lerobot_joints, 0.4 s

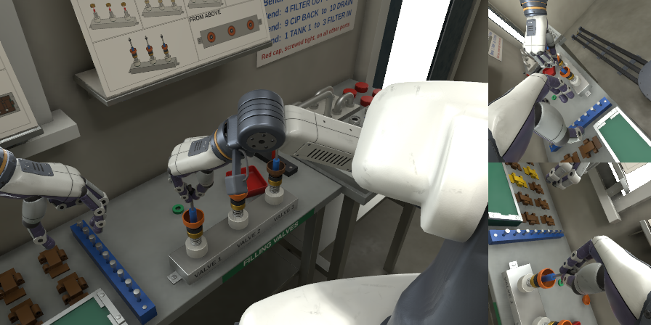R joints 82 -1 -67 97 62 -75 11, 455 207 999, 24 6 -97, 20 97 11, 0, tips 15 41 124, 24 52 126, 7 52 125, -10 41 58, -22 41 53. L joints 85 101 -58 118 128 -84 -38, 338 380 1038, 0 0 -100, -48 88 0, 53, tips 15 -13 124, 24 -81 125, 7 -81 125, -10 -40 66, -21 -39 60. Torso joints 588. Base. Camera -88 152 1484, 79 -6 -61, -8 -100 0
{"right_j1.pos": 82.4, "right_j2.pos": -0.7, "right_j3.pos": -66.6, "right_j4.pos": 97.2, "right_j5.pos": 62.4, "right_j6.pos": -75.1, "right_j7.pos": 11.1, "right_grip.pos": 0, "right_thumb_x.pos": 15.3, "right_thumb_y.pos": 41.0, "right_thumb_z.pos": 123.9, "right_index_x.pos": 24.1, "right_index_y.pos": 52.1, "right_index_z.pos": 125.8, "right_middle_x.pos": 6.5, "right_middle_y.pos": 52.2, "right_middle_z.pos": 124.7, "right_ring_x.pos": -10.0, "right_ring_y.pos": 41.1, "right_ring_z.pos": 58.4, "right_little_x.pos": -21.6, "right_little_y.pos": 40.7, "right_little_z.pos": 52.8, "left_j1.pos": 84.7, "left_j2.pos": 101.4, "left_j3.pos": -57.8, "left_j4.pos": 118.2, "left_j5.pos": 128.1, "left_j6.pos": -84.2, "left_j7.pos": -37.6, "left_grip.pos": 55, "left_thumb_x.pos": 15.3, "left_thumb_y.pos": -12.8, "left_thumb_z.pos": 124.2, "left_index_x.pos": 23.6, "left_index_y.pos": -80.9, "left_index_z.pos": 125.2, "left_middle_x.pos": 6.6, "left_middle_y.pos": -80.7, "left_middle_z.pos": 124.9, "left_ring_x.pos": -10.0, "left_ring_y.pos": -40.1, "left_ring_z.pos": 66.3, "left_little_x.pos": -20.9, "left_little_y.pos": -38.9, "left_little_z.pos": 59.6, "t1.pos": 587.8, "forward.pos": 0.0, "left.pos": 0.0, "turn_left.pos": 0.0}

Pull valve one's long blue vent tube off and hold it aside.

{"right_j1.pos": 83.3, "right_j2.pos": -1.0, "right_j3.pos": -65.9, "right_j4.pos": 96.9, "right_j5.pos": 63.1, "right_j6.pos": -75.8, "right_j7.pos": 11.1, "right_grip.pos": 0, "right_thumb_x.pos": 16.2, "right_thumb_y.pos": 48.1, "right_thumb_z.pos": 121.7, "right_index_x.pos": 22.8, "right_index_y.pos": 47.3, "right_index_z.pos": 124.3, "right_middle_x.pos": 6.3, "right_middle_y.pos": 49.1, "right_middle_z.pos": 123.3, "right_ring_x.pos": -10.5, "right_ring_y.pos": 41.5, "right_ring_z.pos": 57.5, "right_little_x.pos": -21.4, "right_little_y.pos": 41.0, "right_little_z.pos": 52.1, "left_j1.pos": 84.8, "left_j2.pos": 101.5, "left_j3.pos": -57.7, "left_j4.pos": 118.4, "left_j5.pos": 128.2, "left_j6.pos": -84.2, "left_j7.pos": -37.5, "left_grip.pos": 56, "left_thumb_x.pos": 15.4, "left_thumb_y.pos": -12.6, "left_thumb_z.pos": 124.2, "left_index_x.pos": 23.6, "left_index_y.pos": -81.1, "left_index_z.pos": 125.2, "left_middle_x.pos": 6.8, "left_middle_y.pos": -80.6, "left_middle_z.pos": 124.9, "left_ring_x.pos": -10.1, "left_ring_y.pos": -40.2, "left_ring_z.pos": 66.5, "left_little_x.pos": -20.6, "left_little_y.pos": -38.8, "left_little_z.pos": 59.8, "t1.pos": 587.9, "forward.pos": 0.0, "left.pos": 0.1, "turn_left.pos": 0.0}
